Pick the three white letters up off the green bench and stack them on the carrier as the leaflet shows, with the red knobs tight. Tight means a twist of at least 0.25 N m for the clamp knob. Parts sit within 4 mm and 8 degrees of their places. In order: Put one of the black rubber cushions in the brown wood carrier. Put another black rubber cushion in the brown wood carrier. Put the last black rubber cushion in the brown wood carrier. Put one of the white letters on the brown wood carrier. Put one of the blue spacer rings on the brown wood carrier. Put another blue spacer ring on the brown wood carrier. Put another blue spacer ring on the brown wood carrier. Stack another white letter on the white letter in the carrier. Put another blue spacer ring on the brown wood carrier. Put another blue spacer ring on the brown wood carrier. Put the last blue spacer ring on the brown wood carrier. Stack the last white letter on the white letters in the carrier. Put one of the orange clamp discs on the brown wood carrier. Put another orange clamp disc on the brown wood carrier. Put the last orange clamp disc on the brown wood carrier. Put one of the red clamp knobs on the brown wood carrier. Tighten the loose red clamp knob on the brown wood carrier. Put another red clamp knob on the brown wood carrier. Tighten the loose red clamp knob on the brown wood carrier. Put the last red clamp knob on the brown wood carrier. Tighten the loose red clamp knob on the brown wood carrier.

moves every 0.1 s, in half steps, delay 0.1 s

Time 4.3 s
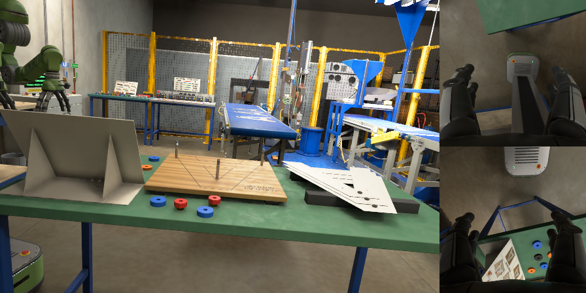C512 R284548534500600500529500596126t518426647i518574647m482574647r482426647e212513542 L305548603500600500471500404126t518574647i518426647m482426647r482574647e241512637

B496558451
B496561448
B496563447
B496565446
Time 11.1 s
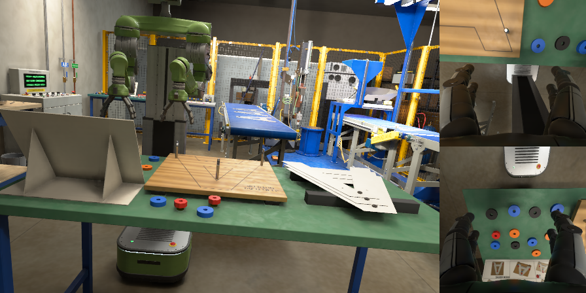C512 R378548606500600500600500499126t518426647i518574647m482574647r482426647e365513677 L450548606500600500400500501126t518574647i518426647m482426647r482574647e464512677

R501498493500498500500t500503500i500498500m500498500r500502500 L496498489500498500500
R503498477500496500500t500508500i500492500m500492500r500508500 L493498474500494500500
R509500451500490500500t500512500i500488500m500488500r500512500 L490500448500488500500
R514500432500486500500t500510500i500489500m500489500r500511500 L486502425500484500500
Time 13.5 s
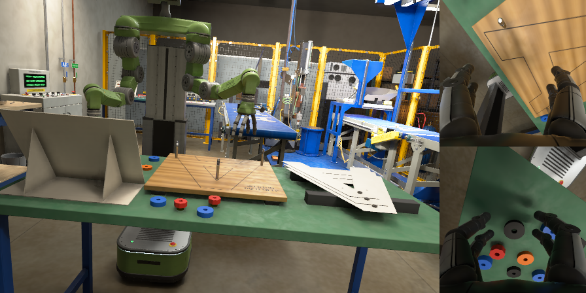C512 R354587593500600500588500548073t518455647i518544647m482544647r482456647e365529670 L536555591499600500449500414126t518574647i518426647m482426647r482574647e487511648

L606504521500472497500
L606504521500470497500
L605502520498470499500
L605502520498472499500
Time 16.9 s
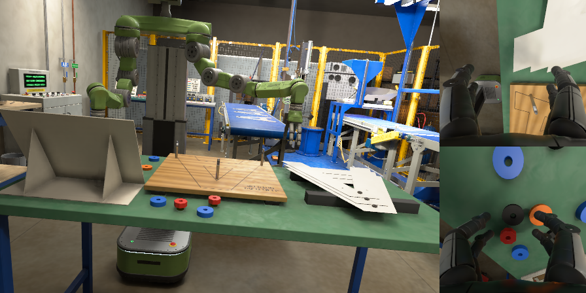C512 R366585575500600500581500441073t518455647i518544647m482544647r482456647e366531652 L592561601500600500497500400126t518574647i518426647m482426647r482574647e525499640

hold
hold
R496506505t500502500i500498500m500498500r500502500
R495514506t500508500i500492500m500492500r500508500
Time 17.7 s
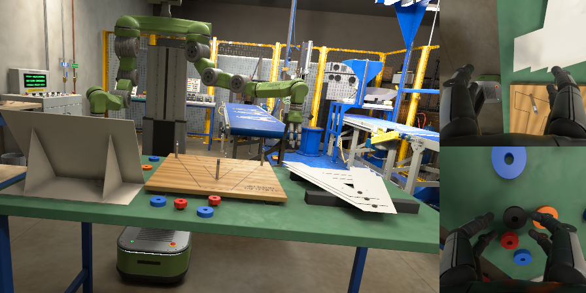C512 R365589576500600501581501441053t518464646i518533646m482533646r482467646e365532653 L592561601500600500497500400126t518574647i518426647m482426647r482574647e525499640

R499524502498500499500i500503501m500503501r500497501
R497522500t500501500
R498522503
R498518503
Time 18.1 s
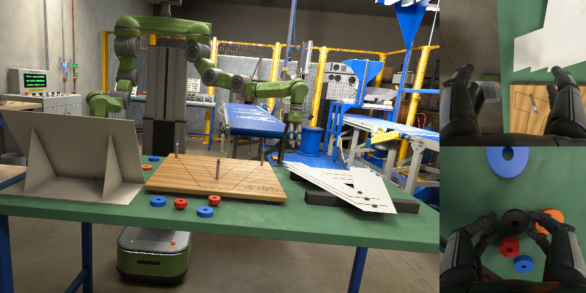C512 R365594576500600500581500441052t518466647i518534647m482534647r482466647e365534653 L592561601500600500497500400126t518574647i518426647m482426647r482574647e525499640

hold
hold
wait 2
Rt500506500i500495500m500495500r500505500
Rt500511500i500489500m500489500r500511500
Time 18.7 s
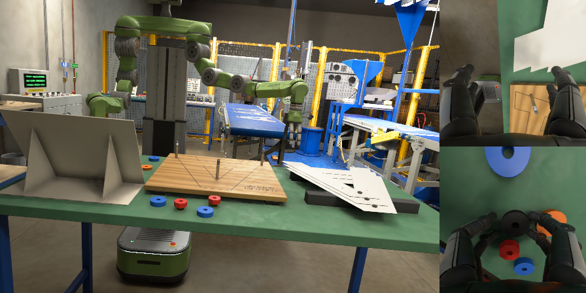C512 R365596576500600500581500441052t518466647i518534646m482534646r482466646e365534653 L592561601500600500497500400126t518574647i518426647m482426647r482574647e525499640

Rt500503500i500495500m500495500r500505500
Rt500508498i500487498m500487498r500513498
Rt500513496i500480494m500481494r500520494
Rt500515496i500479494m500479494r500521494
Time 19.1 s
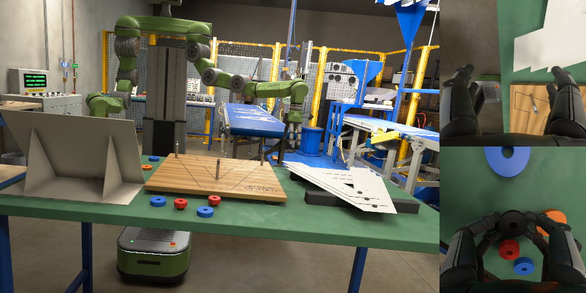C512 R365596576500600500581500441038t518473646i518527646m482526646r482473646e365534653 L592561601500600500497500400126t518574647i518426647m482426647r482574647e525499640

Rm500482494
hold
hold
R500492503
R500476503
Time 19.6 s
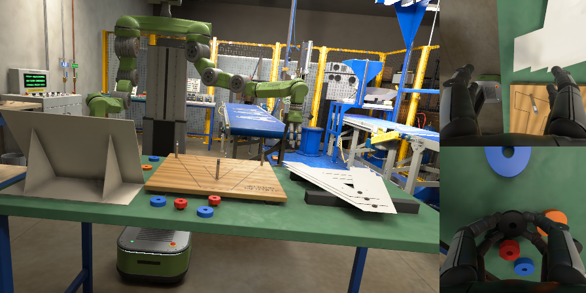C512 R365596576500600500581500441033t519476646i518524646m482524646r482476646e365534653 L592561601500600500497500400126t518574647i518426647m482426647r482574647e525499640

R504452501
R512440504
R539444506
R567458510
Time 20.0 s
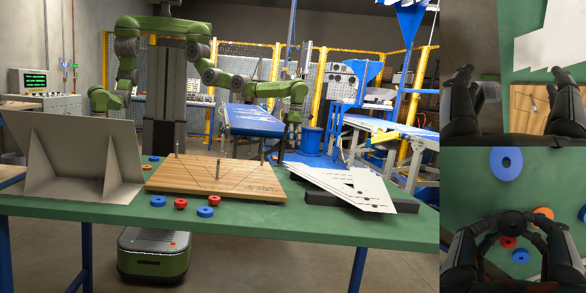C512 R368586576500600499581500441033t519476646i518524646m482524646r482476646e366532653 L592561601500600500497500400126t518574647i518426647m482426647r482574647e525499640

R587466510
R598466509
R602468510
R601466511
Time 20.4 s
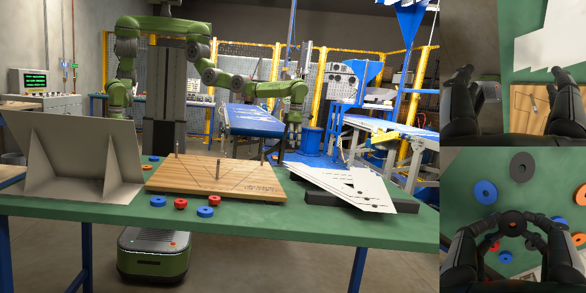C512 R387578578499600500581500441033t519476646i518524646m482524646r482476646e370531653 L592561601500600500497500400126t518574647i518426647m482426647r482574647e525499640

R600468513
R601468511
R601466511e540478476
R601468511e542474477 Le501506498
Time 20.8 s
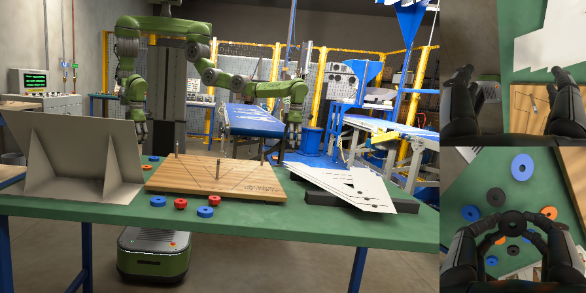C512 R410572580499600500581500441033t519476646i518524646m482524646r482476646e377528649 L592561601500600500497500400126t518574647i518426647m482426647r482574647e525499640

R602468513
R602470513
R602472510
R601476511500500497500
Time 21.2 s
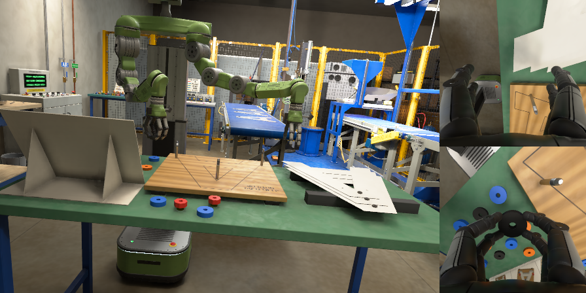C512 R435565583499600500581501441033t519476646i518524646m482524646r482476646e390521643 L592561601500600500497500400126t518574647i518426647m482426647r482574647e525500640

R595482512
R584490511
R558500508
R530510504
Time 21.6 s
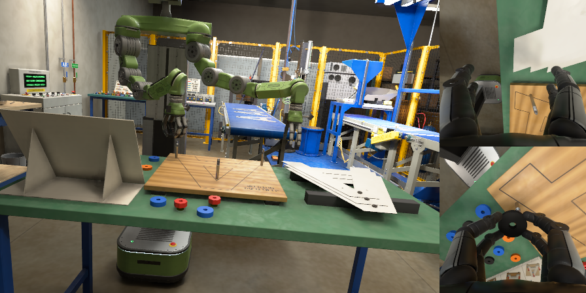C512 R452562585499600500581500441033t519476646i518524646m482524646r482476646e399518640 L592561601500600500497500400126t518574647i518426647m482426647r482574647e525500640

R509508502
hold
hold
hold
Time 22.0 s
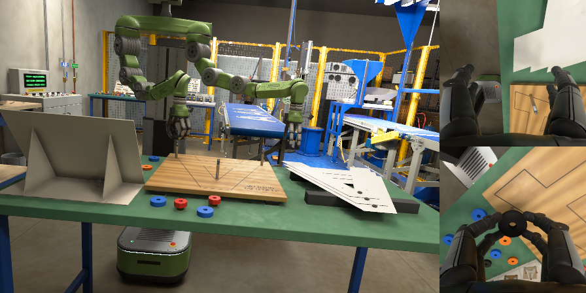C512 R455564585500600500581500441033t519476646i518524646m482524646r482476646e402518640 L592561601500600500497500400126t518574647i518426647m482426647r482574647e525500640

hold
hold
R498510503
R496522502
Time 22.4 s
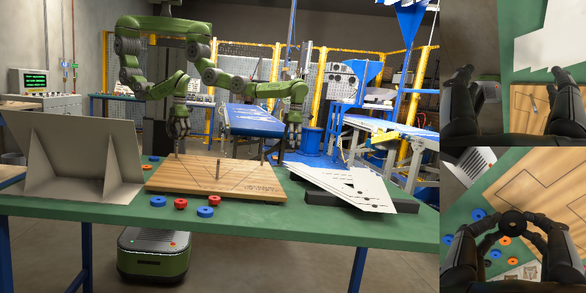C512 R455564585500600500581500441033t519476646i518524646m482524646r482476646e402518640 L592561601500600500497500400126t518574647i518426647m482426647r482574647e525500640

R496530502
R496534502
R498538503
R498544503
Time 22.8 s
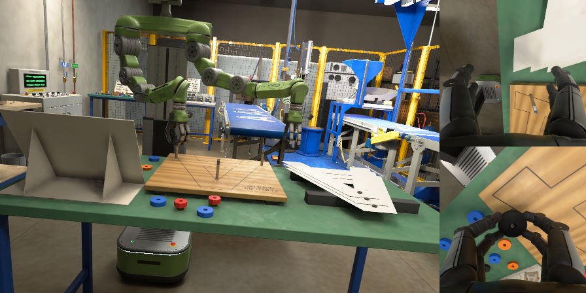C512 R455571585500600500581500441033t519476646i518524646m482524646r482476646e401521640 L592561601500600500497500400126t518574647i518426647m482426647r482574647e525500640

R498558503
R498568503
R498554503
R498534503
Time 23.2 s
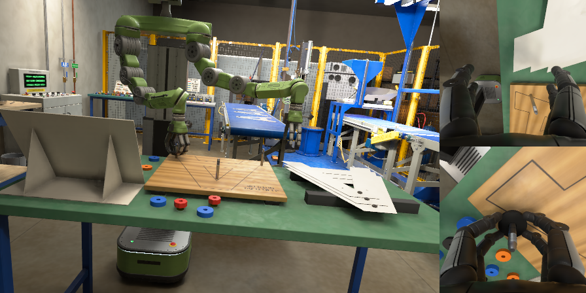C512 R455584585500600500581500441033t519476646i518524646m482524646r482476646e401525641 L592561601500600500497500400126t518574647i518426647m482426647r482574647e525500640

R499518502
hold
hold
hold
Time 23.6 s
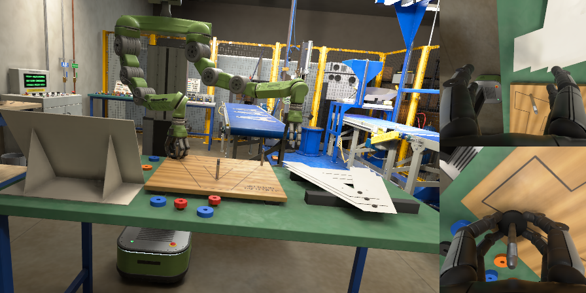C512 R455588585500600500581500441033t519476646i518524646m482524646r482476646e400526641 L592561601500600500497500400126t518574647i518426647m482426647r482574647e525500640

Rt500509497i500486496m500487496r500513496
R496502502t500503499i500495499m500496499r500505499
Rt500499500i500501500m500501500r500499500
R498498503t500499500i500501500m500501500r500499500
R498490503t500498500i500502500m500502500r500498500
R498474503t500498500i500502500m500502500r500498500
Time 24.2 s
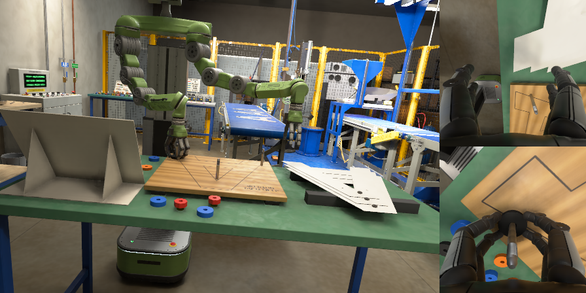C512 R455588585500600500581500441036t519474646i518526646m482525646r482474646e400526641 L592561601500600500497500400126t518574647i518426647m482426647r482574647e525500640

R499448502t500494500i500506500m500506500r500494500
R498428503t500489500i500511500m500512500r500488500
R496414502500494500500t500485501i500516501m500516501r500484501
R493414502500488500500
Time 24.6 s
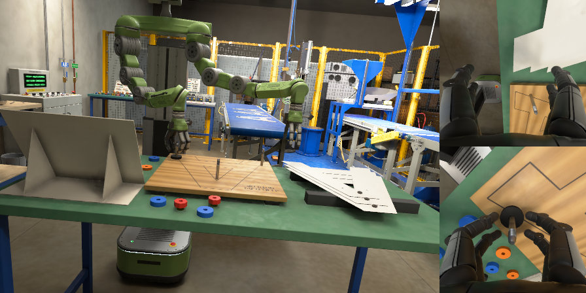C512 R455578585501600500581499441048t519468646i518531646m482531646r482468646e400524641 L592561601500600500497500400126t518574647i518426647m482426647r482574647e525500640

R481432505502478501500t500493500i500508500m500508500
R464456507502466501500
R439482513502450501500
R416498515500438503500
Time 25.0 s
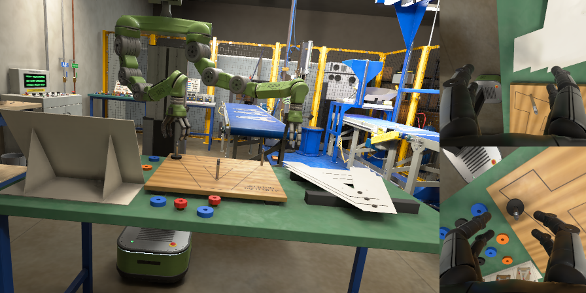C512 R450563586501600500591499459072t519456647i518544647m482544646r482456647e396520643 L592561601500600500497500400126t518574647i518426647m482426647r482574647e525500640

R404514518500432503500
R400526520502428501500
R401536518502426501500
R405544516499424502500
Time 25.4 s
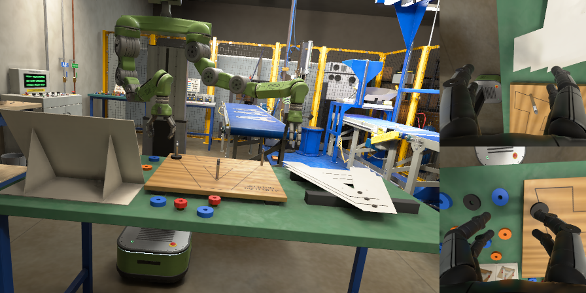C512 R430567589501600500600499509073t519456647i518544646m482544646r482456647e383524651 L592561601500600500497500400126t518574647i518426647m482426647r482574647e525500640

R408548516499426502500
R412548517500428503500
R421548516500436503500
R433546513499450502500
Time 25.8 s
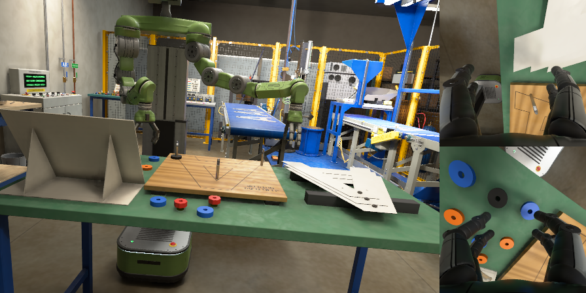C512 R413576592501600500583499555073t519456647i518544646m482544646r482456647e375527659 L592561601500600500497500400126t518574647i518426647m482426647r482574647e525500640

R456536511499470502500
R477526507500486500500
R490514503500494500500
hold
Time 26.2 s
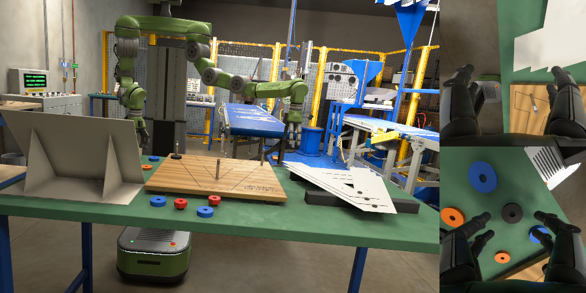C512 R403584594501600500566499575073t519456647i518544646m482544646r482456647e371529664 L592561601500600500497500400126t518574647i518426647m482426647r482574647e525500640

hold
hold
R499508502t500506500i500494500m500494500r500505500
R498522503t500511500i500489500m500489500r500511500
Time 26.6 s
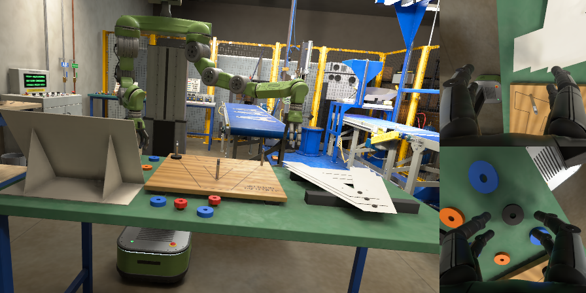C512 R402585593501600500566500575073t519456647i518544646m482544646r482456647e371530664 L592561601500600500497500400126t518574647i518426647m482426647r482574647e525500640

R498538503t500512500i500488500m500488500r500512500e500498500 Le501500498
R498548503t500512500i500488500m500488500r500512500
R499542504t500512500i500488500m500488500r500512500
R499530502t500503500i500496500m500496500r500504499
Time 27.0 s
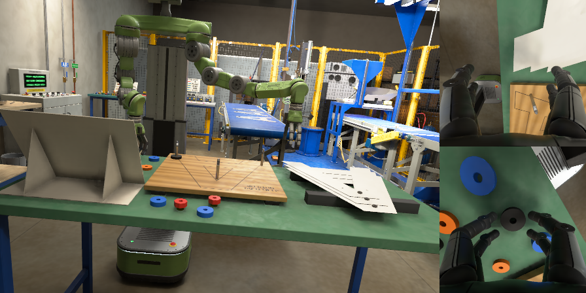C512 R402592594500600500566499575048t519468647i518532647m482532646r482468647e371530664 L592561601500600500497500400126t518574647i518426647m482426647r482574647e525500640

R499512502t500507498i500489498m500489498r500511497
R498504503t500511496i500485495m500484495r500516495
Rt500514496i500482494m500481494r500518494
hold
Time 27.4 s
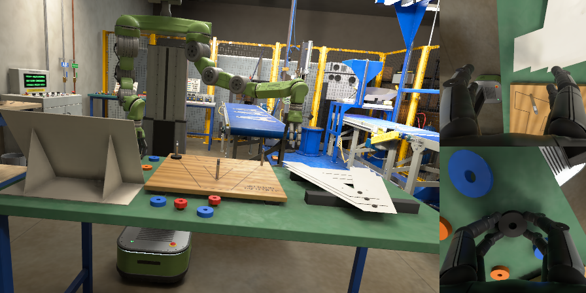C512 R403596594501600500566500575033t519475646i518524646m482525646r482476645e371531664 L592561601500600500497500400126t518574647i518426647m482426647r482574647e525500640

Rr500516495
Rm500483495
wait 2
R498490503
R499474504
R503450502t499507498i500490497m500489497r500510497
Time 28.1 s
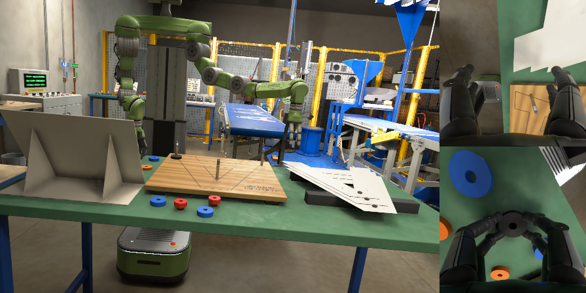C512 R402595594500600500566500575031t519476646i518523645m482525645r482477645e371531665 L592561601500600500497500400126t518574647i518426647m482426647r482574647e525500640

R513438506
R539444516t499508498i500489497m500488497r500511497
R567454522t500510497i500487496m500486496r500513496
R584460526t500511496i500485495m500483495r500515495
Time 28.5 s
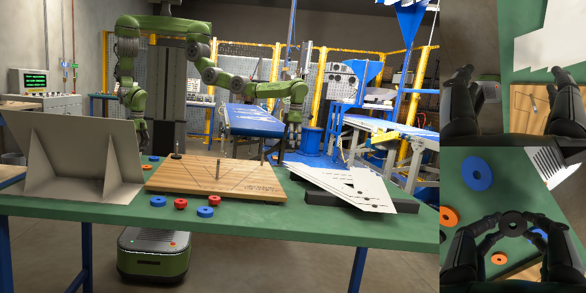C512 R407584595501600500566500575032t519476646i518524645m482525646r482477645e372528664 L592561601500600500497500400126t518574647i518426647m482426647r482574647e525500640

R593462528t500512496i500484495r500516495
R596462531502500501500m500483495
R597462532
R599462530
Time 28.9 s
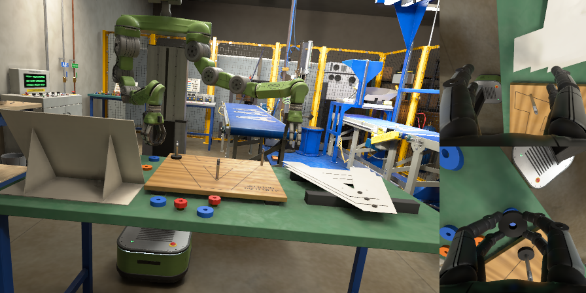C512 R426576601499600500566501575031t519476646i518523645m482525646r482477645e378526661 L592561601500600500497500400126t518574647i518426647m482426647r482574647e525500640

R596462531
R597462529
R597464529
R597464529
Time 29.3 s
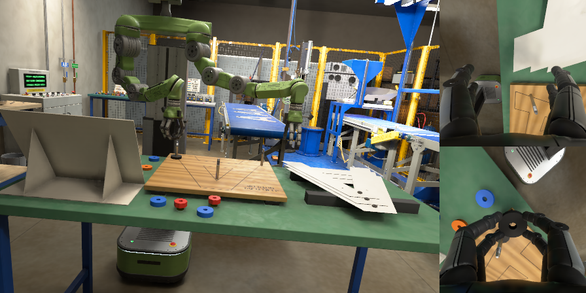C512 R448568607499600500566501575031t519476646i518523645m482524646r482477645e390521656 L592561601500600500497500400126t518574647i518426647m482426647r482574647e525500640

R596464528
R590468526e565464486 Le503500500
R579472522
R557482518
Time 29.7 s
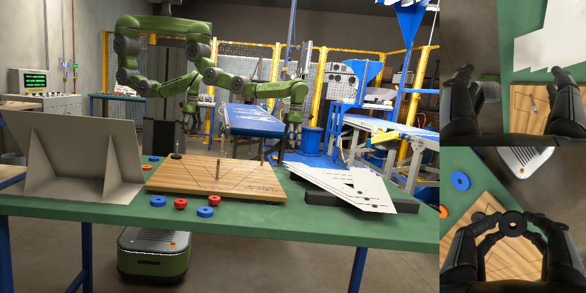C512 R469561613499600500566501575031t519476646i518523645m482524646r482477645e405514653 L592561601500600500497500400126t518574647i518426647m482426647r482574647e525500640

R534492512
R513498506
R500500503498500499500t499509498i500488497m500486496r500513496
Rt499507498i501491498m501489497r500510497
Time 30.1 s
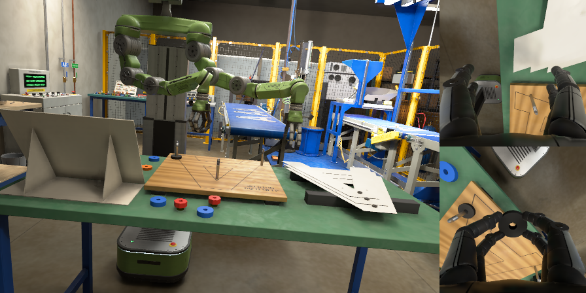C512 R478559616499600500566500575031t519476646i518523645m482524646r482477645e412511652 L592561601500600500497500400126t518574647i518426647m482426647r482574647e525500640

hold
R497498500
B501504500
B504510500
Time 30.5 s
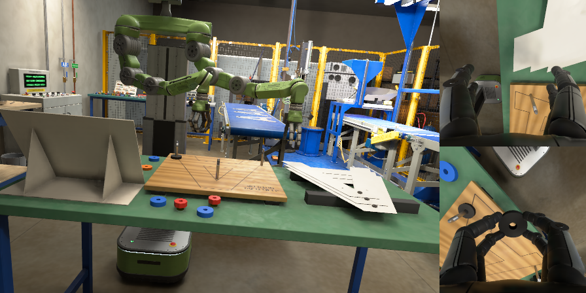C512 R478559616499600500566501575032t519476646i518524646m482525646r482477645e412511652 L592561601500600500497500400126t518574647i518426647m482426647r482574647e526500640

B507517499
B510524499
B512530499
B514536500
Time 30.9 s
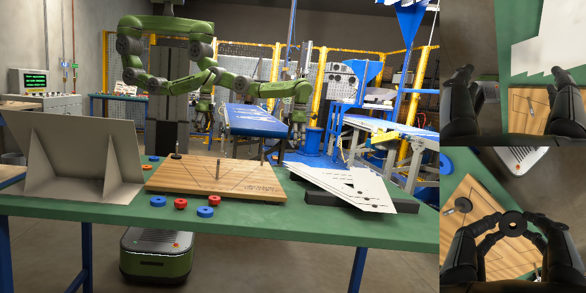C512 R484559613500600500566501575032t519476646i518524646m482525646r482477645e418511649 L598561599500600500497500400126t518574647i518426647m482426647r482574647e532500637

B516541499
B517545499
B518547499
B519549499
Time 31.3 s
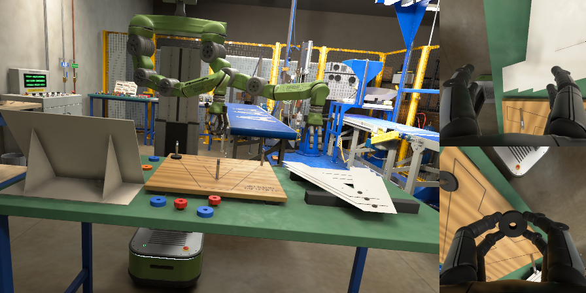C512 R502559606499600500566501575032t519476646i518524646m482525646r482477645e435511642 L616561591500600500497500400126t518574647i518426647m482426647r482574647e549500630

B520551499
B521552499
R499498502 B520551498
B519549498
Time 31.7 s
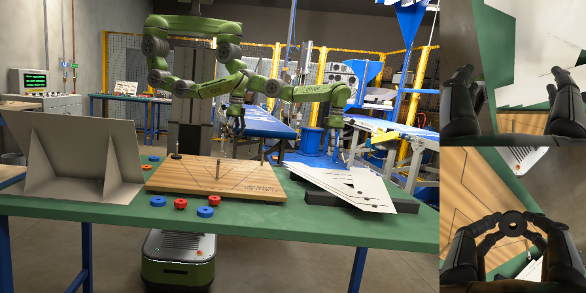C512 R523559597499600500567501575032t519476646i518524646m482525646r482477645e457511634 L637561582500600500497500400126t518574647i518426647m482426647r482574647e570500621

B518545499
B517542500
B515537499
B512532499
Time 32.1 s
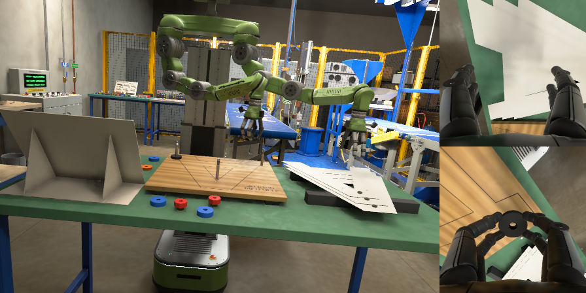C512 R543559588499600500567501574032t519476646i518524646m482525646r482477645e476511626 L657562573500600500496500400126t518574647i518426647m482426647r482574647e590501613

B510526499
B508519500
B505512500
B502506500
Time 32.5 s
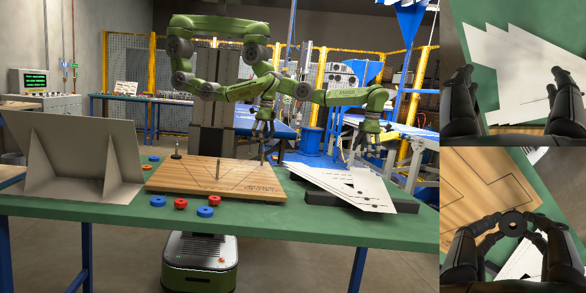C512 R555559583499600500567501574032t519476646i518524646m482525646r482477645e488511621 L669562567500600500496500400126t518574647i518426647m482426647r482574647e601501608

hold
hold
hold
hold
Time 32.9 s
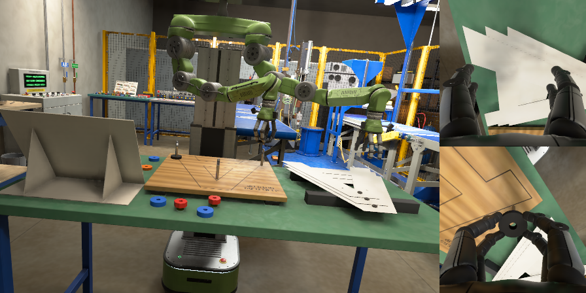C512 R555559583499600500567501574032t519476646i518524646m482525646r482477645e489511620 L669561567500600500496500400126t518574647i518426647m482426647r482574647e603501607

hold
hold
hold
hold
